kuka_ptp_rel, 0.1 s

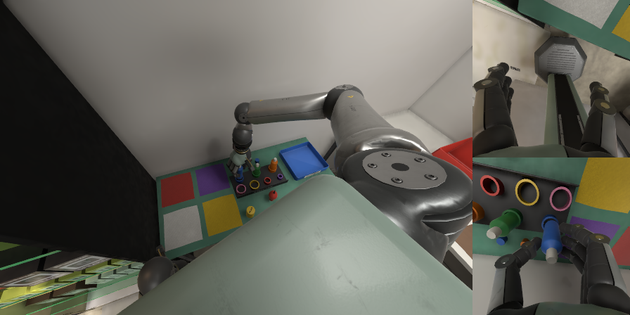R joints 64 55 -88 102 -72 -16 44, 450 -291 115, -1 4 -100, 0 100 4, 31, tips 0 -24 145, 23 21 146, 0 24 147, -23 21 146. L joints -15 32 -54 134 28 -101 123, 211 105 102, 0 0 -100, 0 -100 0, 126, tips 0 76 145, 23 -74 147, 0 -74 147, -23 -74 147. Torso joints 870. Base. Camera 108 -47 806, 48 -32 -82, -55 -83 0

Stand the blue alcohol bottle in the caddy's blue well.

R: PTP_REL {A1 -0.17, A2 0.01, A3 -0.07, A4 0.01, A5 0.20, A6 -0.13, A7 -0.05}
R: GRIP(15.5)
